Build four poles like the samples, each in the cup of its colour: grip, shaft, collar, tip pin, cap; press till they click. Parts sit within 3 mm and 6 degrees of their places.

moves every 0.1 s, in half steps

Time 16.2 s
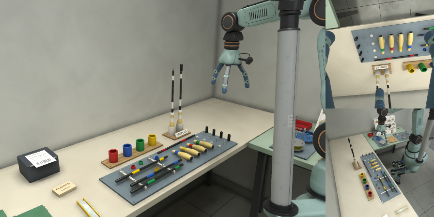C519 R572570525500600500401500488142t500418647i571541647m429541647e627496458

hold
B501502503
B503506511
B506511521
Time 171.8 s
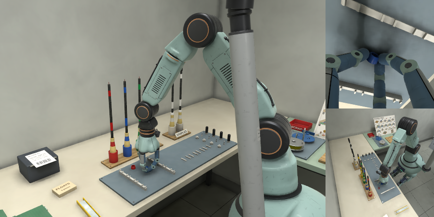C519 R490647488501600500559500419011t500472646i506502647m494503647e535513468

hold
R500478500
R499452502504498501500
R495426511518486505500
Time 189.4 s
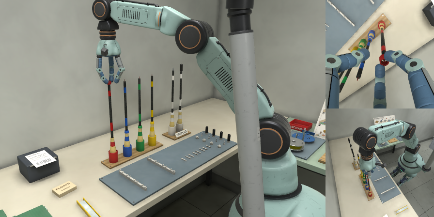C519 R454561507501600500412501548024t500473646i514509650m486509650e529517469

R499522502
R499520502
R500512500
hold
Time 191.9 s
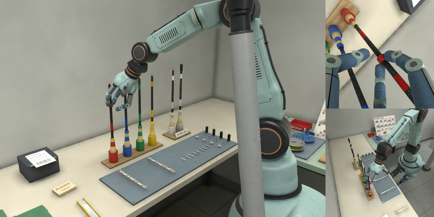C519 R456586506446582522428442539024t500473646i514509650m486509650e560498457

R501526498511502520500
R502528497509502518500
R504530498510502517500
R503534499511502515500
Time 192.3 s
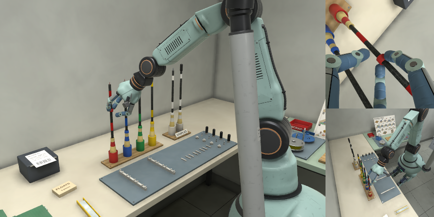C519 R456591506437573528436432535024t500473646i514509650m486509650e560498457

R501540498510502514500
R501550498508502510500
R501558498505502506500
R500566500504502501500
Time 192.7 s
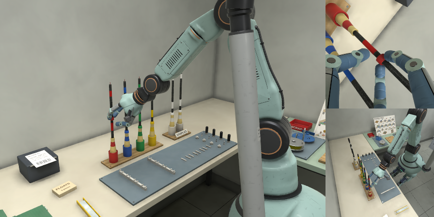C519 R456602506431564534444423531024t500473646i514509650m486509650e555500459

R500568500
R500566500
R500556500501502498500
R501548498
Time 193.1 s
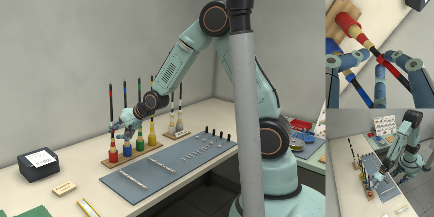C519 R456616506432564536443424530024t500473646i514509650m486509650e546505464

R501534498
R500522500
R500512500
hold
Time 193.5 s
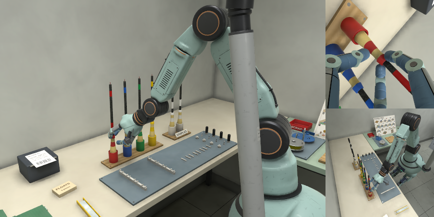C519 R456621506433564536443423530025t500473646i514510650m486510650e542507465

hold
hold
hold
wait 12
R501502498i496499499m504498499
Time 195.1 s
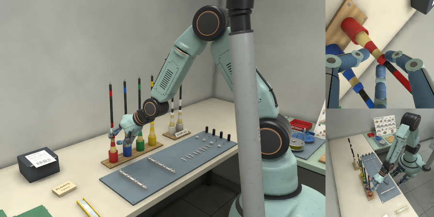C519 R456621506433564536443423530025t500473646i514510650m486510650e542508465

Ri499500500m501499500
R503500499t500499500i501500500m499500500
R504500498t500496500i503501499m498501499
R509498494t500494500i504502499m496503499
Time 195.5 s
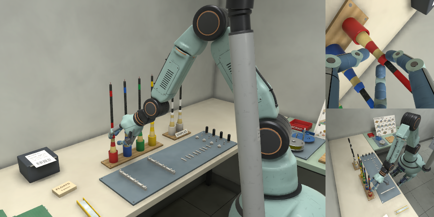C519 R457621506433565536443424530027t500473646i515511651m485511651e542507465

R516494491t500494500i512506497m488506497
R521490490t500499500i509504497m491504497
R522490489t500504500i506502497m494501497
R513494492t500506500i501500499m499499499
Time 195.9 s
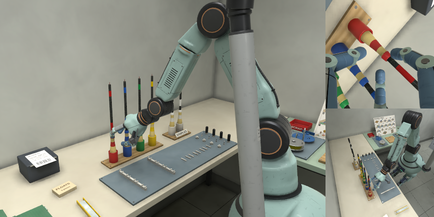C519 R461619504433565536443424530043t500468646i524515647m476515647e546505464

Rt500505500
R500500500i499499500m501499500
hold
hold
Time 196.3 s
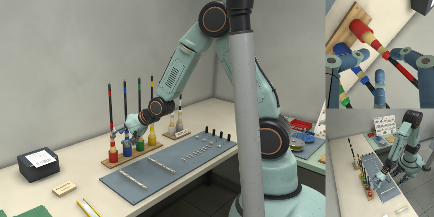C519 R461619503433565536443424530038t500473646i524514647m476514647e546505463

hold
hold
R518502510494508498500t500502501i497498500m503499500
R538504519486516495500t500508501i493496500m508496500
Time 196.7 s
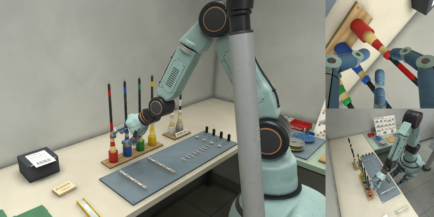C519 R463619504434566536443425533037t500474647i523513647m477513647e547504463

R557504534480524491500t500508497i489494495m511494495
R569506547475532488500t500505500i496498500m504497500
R584510562471538485500t500505500i496498500m504497500
R591512572471542485500t500502501i500500502m500500502
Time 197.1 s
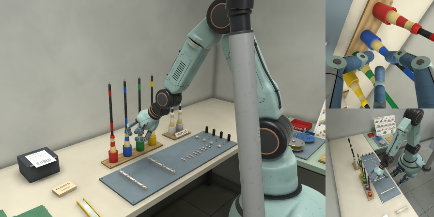C519 R478621513448577537448437558021t500481646i516510646m484509646e553502464

R595510577471544485500t500502499i498499499m502499499
R596510580473544486500t500513494i484491491m516491491
R597512581473544486500t500501500i500499500m501500500
R601514583473544486500t500506498i493495497m508496497
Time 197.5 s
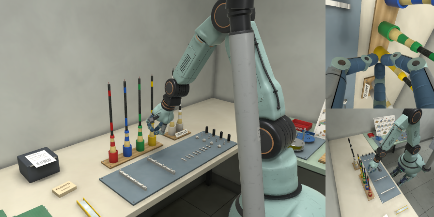C519 R499623529467589533467457584001t500490643i507504642m493504642e557501467

R600512585475544488500t500494503i507504504m493504504
R598510584475546490500i504503503
R597512581475546490500m494503503
R597512581477544491500
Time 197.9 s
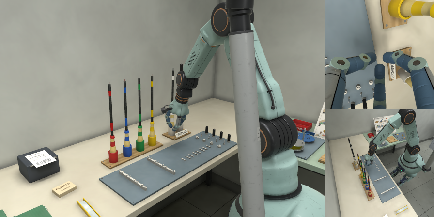C519 R521626546483596522495477597014t500485646i513508646m487507646e558505476

R596512580478544490500
R597512581478544490500
R591514579480542491500
R587516574481540492500
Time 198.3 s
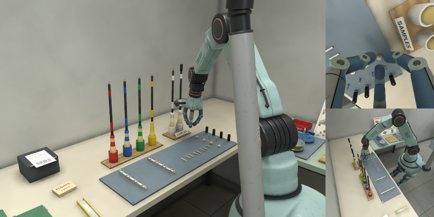C519 R542629563494599509526493596015t500484646i513508647m486508646e561512491

R574520562484534492500
R557522548488528492500
R536526529493518495500
R515528513
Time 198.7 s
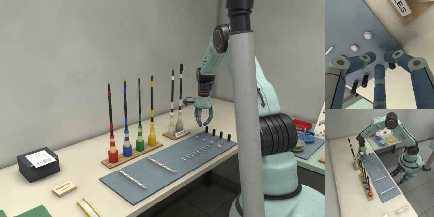C519 R555633573500600499546501589015t500484646i513508647m486508646e564521502

R504520505501502498500
hold
hold
hold
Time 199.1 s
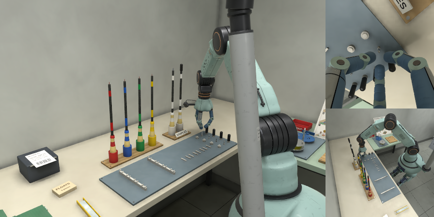C519 R556636574500600500547500588015t500484646i513508647m486508646e564523504

hold
R501512498
R501524498
R500532500
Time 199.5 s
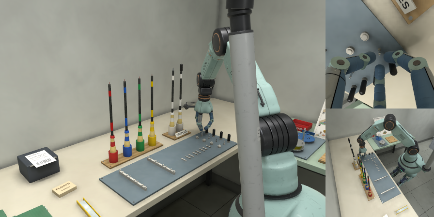C519 R556639573500600500546500589015t500484646i513508647m486508646e564524505

R500530500
R501526498
R500520500
R500512500
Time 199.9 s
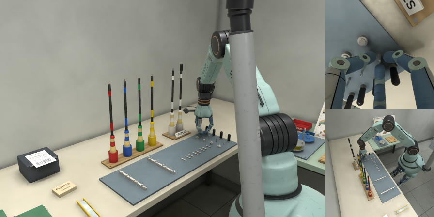C519 R556645573500600500546500589015t500484646i513508647m486508646e564526507

hold
hold
Rt500504500i496497500m504498500
hold
Rt500505500i496497500
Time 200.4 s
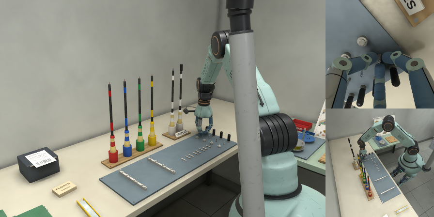C519 R556645573500600500546500589009t500488646i511506647m489506647e564526507

Rt500504500i495497500m504497500
Rt500504500i495498500m504498500
Rt500504500i495497500m504498500
Ri499500499m505497500
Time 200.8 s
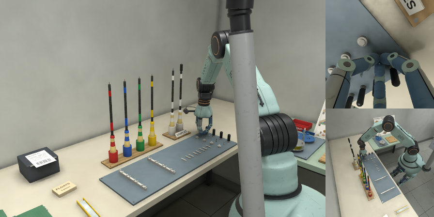C519 R556645573500600500546500589002t500491647i507504648m492505647e564526507

Rt500502499i495497497m504498498
Rt500504497i492496495m507496495
Ri493496496m505497496
Rt500503498i495497497m503498497
